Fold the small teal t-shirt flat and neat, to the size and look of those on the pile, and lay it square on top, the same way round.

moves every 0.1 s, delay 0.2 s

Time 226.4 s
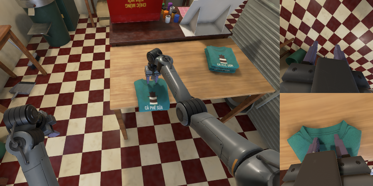C556 R521674391500600500599500513044e551615307 L401651302491599514553517417048e444635221 E468556

R500506500
R500505500
R500505500
R500505500
R500505499
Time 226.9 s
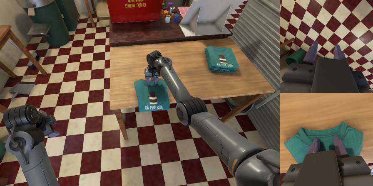C556 R521677391500600500599500512041e551615307 L401651302491599514553517417048e444635221 E468556

R500505499
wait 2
R500504499500500500496
R500503499500500500490
R500503499500500500490
R500503499500500500490
hold
R500503499500500500497
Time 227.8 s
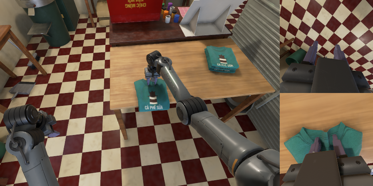C556 R521677391500600500599500512031e551614307 L401651302491599514553517417048e444635221 E468556

hold
hold
R500503499501500500496
hold
hold
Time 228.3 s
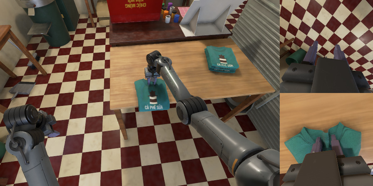C556 R521677391500600500599500512025e551614307 L401651302491599515553517417048e444635221 E468556

hold
R500504498499499500496
hold
R500503499500500500500
L500500499
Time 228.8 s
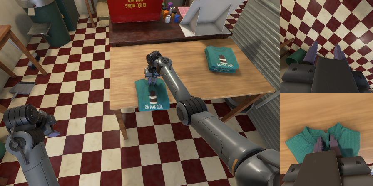C556 R521677391500600500599500513021e551614307 L401651302491599515553517417048e444635221 E468556

R500503498500500500495
hold
hold
hold
R500503499500500501492
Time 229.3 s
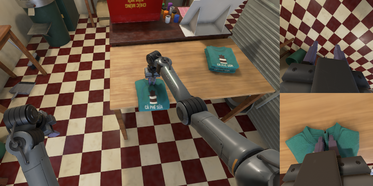C556 R521677391500600500599500513017e551614307 L401651302491599515553517417048e444635221 E468556

R500503499500500501492
hold
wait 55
R500502498501500500500
R500501499
R500499499503500500500
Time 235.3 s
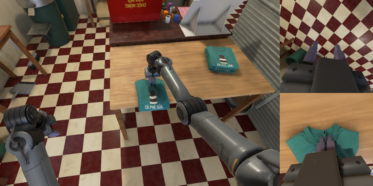C556 R521677391500600500599500513008e551615307 L401651302491599515553517417048e444635221 E468556

R500496499504500500500
R500494498504500501495
R500491499505501501500
R500489499506500500500
R500489497506500500500
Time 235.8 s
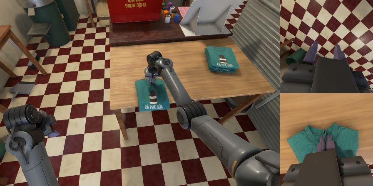C556 R521675391499600507599500512008e552621303 L401651301491599514553517417048e444634221 E468556

R501488497505500501500
R501488497506500501500
R501487498508500501500
R500487497509500501500
R500485496510500501500
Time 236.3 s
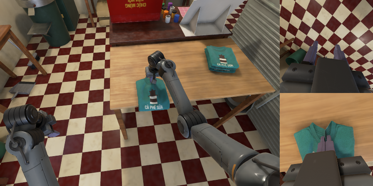C556 R521668390498598519599500512005e554628296 L401651302491599514553517417048e444634221 E468556

R500484495511500502500
R501484494511500502500
R501484493511500501500
R501485493510500501500
R500487494508500501500
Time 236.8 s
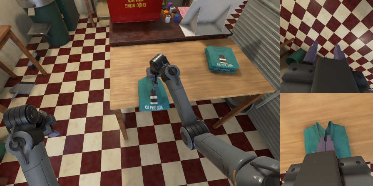C556 R521659387495592538599500512005e560636288 L401651301491599514553517417048e444634221 E468556

R500490496506500501500
R501492498504500501500
hold
R500499500
hold
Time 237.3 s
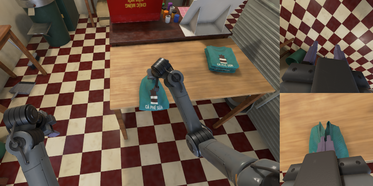C556 R522653384494587549599500512005e564639284 L401651301491599514553517417048e444635221 E468556

hold
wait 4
L502500503501501499500
L505501506502501497505
L509501510503502495500
L512501514503503494509
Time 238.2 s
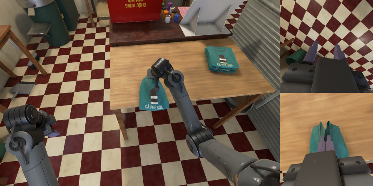C556 R522653384494587549599500512005e563639284 L402651302492598516552517417048e445634222 E468556

L514502517504503492500
L516502520506503490514
L518502522506504490500
L517501521506504491500
L511500513504503494500
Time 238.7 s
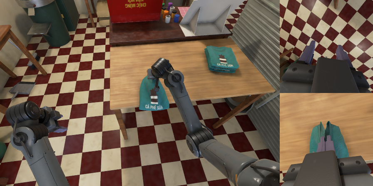C556 R522653384494587549599500512005e564639284 L409652311508597524550517415062e453630229 E468556

Le500500500
hold
Le495502496
hold
Le493500498
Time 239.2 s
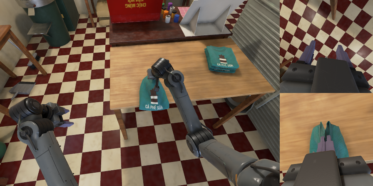C556 R522653384494587549599500512005e564639284 L413652316516595528549517414062e453629230 E468556

L501501501500500500505
L506501508502501496500
L514501517505503492500
L512500514504503494500
L505500505e499496504
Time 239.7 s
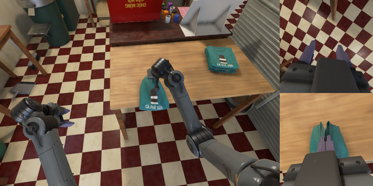C556 R522654384494587549599500512005e564639284 L415653318521593530548517414062e455627233 E468556

L500500500500500500504e494498501
L503500505502501497500
L512501515504503493500
L514500516504503493500
L507500508e500490508
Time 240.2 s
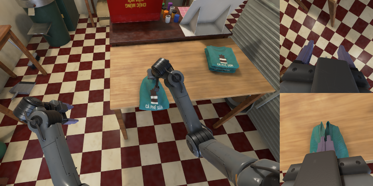C556 R521653384494587549599500512005e564639284 L419653323528590533546517413071e456623237 E468556

Le494493505
L499500499e494494504
Le494494504
Le494493505
L500500500500500500505e494491506
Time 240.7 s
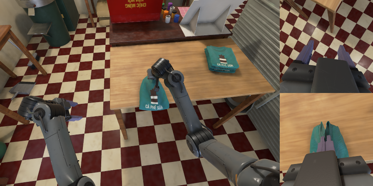C556 R521654384494587549599500512005e564639284 L421653326533588535546518413071e454619240 E468556

L505500507502501497500e501487510
L512501516504503492510
L514501518505503491500e506477516
L511500515504503493500e500474516
L502502512503501495500e489463517
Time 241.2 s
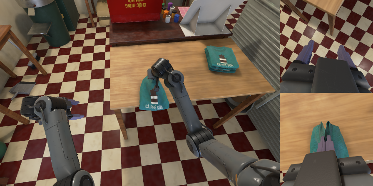C556 R522653384494587549599500512005e564639284 L425654330541583538545518412078e455610246 E468556

L506501512503502495505e482451519
L519498515504505493500e483458513
L524498519505505491504e488478505
L521501520506504490500e488492499
L517501519506504490503
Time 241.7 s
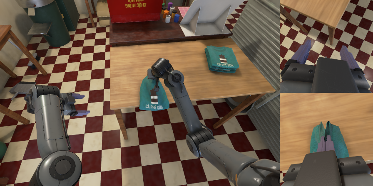C556 R521653384494587549599500512005e564639284 L432654338554574541541519411090e448591253 E468556

L512500517505503491500
L509500514504502493500
L507500510503501494500
L505501507503501496500
L502501504
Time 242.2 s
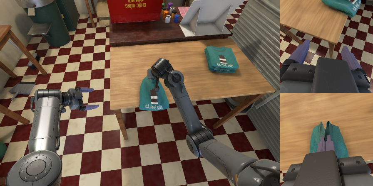C556 R522654384494587549599500512005e564639284 L440654348567560543538521410093e439590251 E468556

L500501501500500499500
hold
hold
hold
L500500500
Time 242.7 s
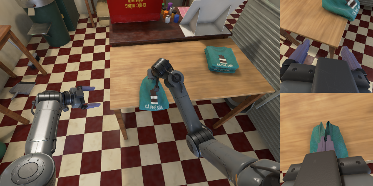C556 R522654384494587549599500512005e564639284 L441654349570557543538521410093e437590250 E468556

hold
hold
hold
hold
Re501503496
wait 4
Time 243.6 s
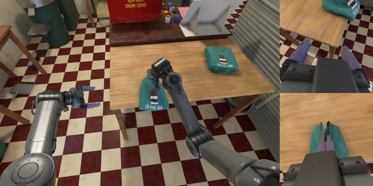C556 R521654384494587549599500512005e564640283 L441654349569557543539521410093e438590250 E468556

Re497502497
hold
Re496499501
hold
Re495497504
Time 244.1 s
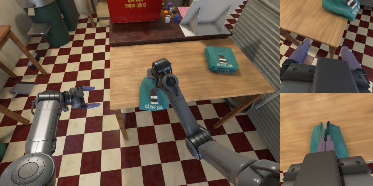C556 R522653384493587549599500512005e562640283 L441654349569557543539521410093e438590250 E468556

Re493496505
R499498499501500500500
R499497498502500500500
R501496497504500500500
R501494496505500501500
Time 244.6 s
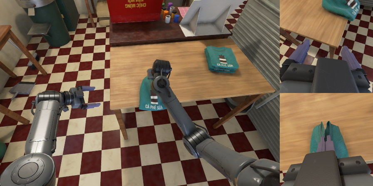C556 R521653384494586550599500512005e561639283 L441654349569557543539521410093e438591250 E468556

R501492495506500501500
R501490494507500501500
R501488493509500501500
R501488492509500501500e510506490
R501487491510500501500e510506490
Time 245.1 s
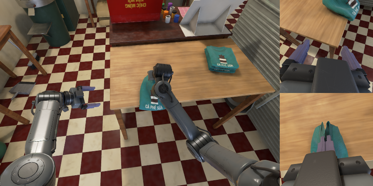C556 R522649381493580560599500512005e566642279 L441654349570557543539521410093e437591250 E468556

R500487492510500502500e512505490
R501488491510500501500e515505490
R502487491510500501500e515504491
R501487491510500501500
R501488491510500501500
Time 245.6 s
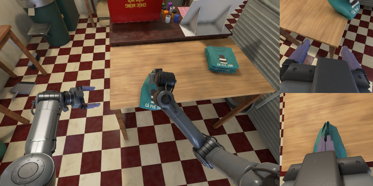C556 R523642376491567574599500513005e573645274 L441654349570557543539521410093e438590250 E468556

R501488491510500502500
R501488490510500502500
R501488490510500501500
R501487491511500501500
R501487490511500502500
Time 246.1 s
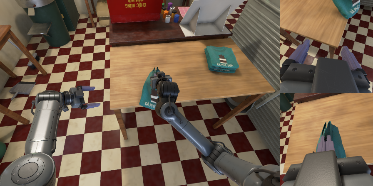C556 R523635371489551585599500512005e582646269 L441654349570557543539521410093e438590250 E468556

R501488489511500502500
R501489489511500501500
R501488490511500501500
R501489490510500501500
R502490491509500501500
